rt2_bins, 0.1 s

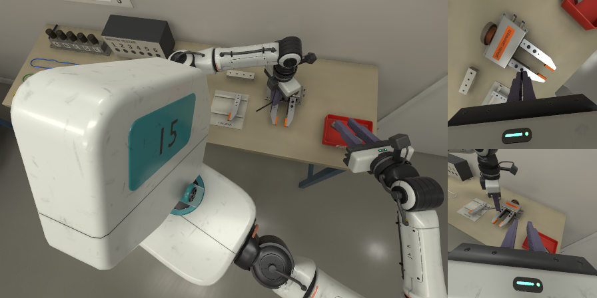R 470 -257 243, 61 54 -57, 67 -75 0, 25. L 522 -27 93, 0 0 -100, -47 -88 0, 4. Base. Camera 95 -132 846, 21 21 -95, 54 -84 -7

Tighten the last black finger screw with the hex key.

0 128 128 128 128 128 128 204 128 127 129 128 128 151 255 128 128 128
